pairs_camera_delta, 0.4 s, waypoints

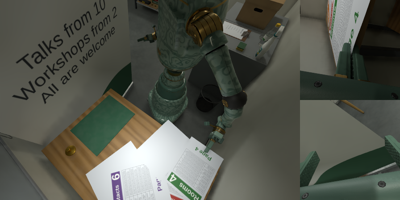R -74 -549 1272, -88 8 46, 40 -38 83, 110. L 334 297 817, -60 79 -15, 16 30 94, 2. Base. Camera 861, 1 -50 -87

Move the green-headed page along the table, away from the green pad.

R: position x=+0 y=+0 z=+0 | L: position x=+0 y=+0 z=+0 rotation rx=-0.1 ry=+0.4 rz=-0.3 grip=+11 | base forward=+0 left=+0 turn_left=+0.0
